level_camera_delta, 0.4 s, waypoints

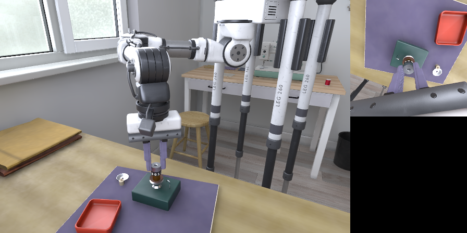R -46 298 437, 0 100 0, -98 0 -19, 22. Camera 399, 0 38 92, 100 0 0

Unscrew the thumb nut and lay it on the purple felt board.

R499500500500500499515
